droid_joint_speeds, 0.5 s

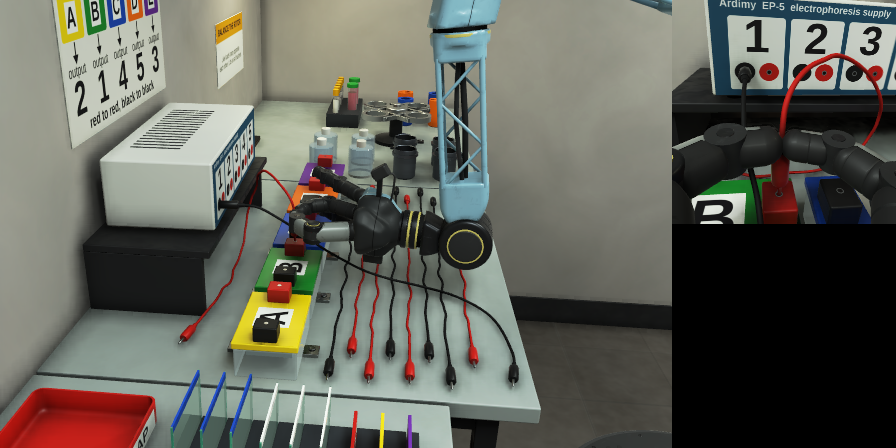R joints -28 67 6 119 17 -99 87, 721 331 124, 97 24 4, 24 -97 0, 0, tips 0 -13 156, 30 126 156, 0 8 159, -30 126 156. Torso joints 580. Base. Camera 214 1235 550, 39 -83 -39, -90 -44 2

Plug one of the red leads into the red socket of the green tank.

[0.00, 0.03, 0.01, 0.01, 0.01, -0.04, 0.00, 1.00, 0.000, 0.000, 0.000, 0.000, 0.000, 0.000, 0.000, 0.000, 0.000, 0.000, 0.000, 0.000, 0.000, 0.000, 0.000, 0.000]
